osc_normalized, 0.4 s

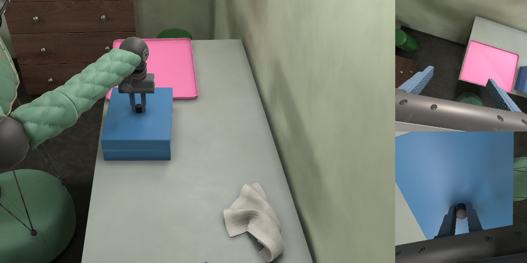R 639 -301 106, 0 0 -100, -99 12 0, 21. L 583 385 478, 43 0 -90, 0 -100 0, 110. Base. Camera 659 -1447 966, 12 75 -65, 99 -14 2

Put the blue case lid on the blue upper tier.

[0.000, 0.001, -0.002, -0.002, 0.006, 0.000, 0.38, 0.000, 0.000, 0.000, 0.000, 0.000, 0.000, -1.00, 0.000, 0.000, 0.000]
